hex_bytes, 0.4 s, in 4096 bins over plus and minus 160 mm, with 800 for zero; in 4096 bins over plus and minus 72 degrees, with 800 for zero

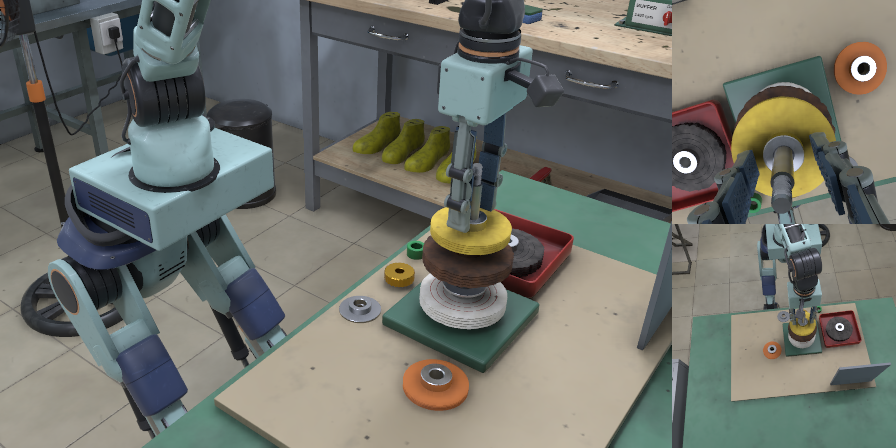R 161 439 759, 1 100 1, -63 1 -78, 50. Base. Camera 630, 0 53 85, 100 0 0

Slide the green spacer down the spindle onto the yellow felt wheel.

56D7D27177F680A800B04800800800
